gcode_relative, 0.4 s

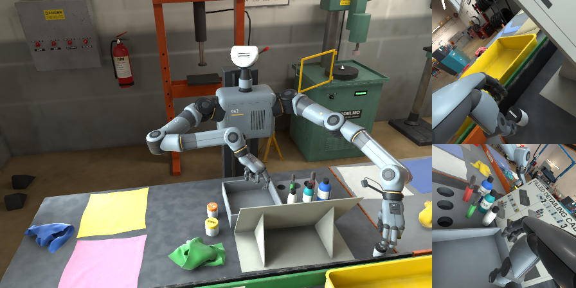R 466 -36 973, 1 0 -100, 70 71 1, 74, tips 16 2 123, 28 92 125, 6 93 125, -13 40 67. L 787 349 922, 0 -1 -100, -95 30 -1, 56, tips 17 -11 123, 27 -83 125, 6 -83 125, -13 -40 67. Base. Camera 1511 -302 1782, -86 8 -50, 12 99 -4

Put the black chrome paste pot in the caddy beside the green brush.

T1 G91 G1 X-0.9 Y0.1 Z-0.4 A0.0 B0.0 C0.0 S74.5
T2 G91 G1 X0.5 Y0.3 Z-11.6 A0.0 B0.0 C0.0 S56.2
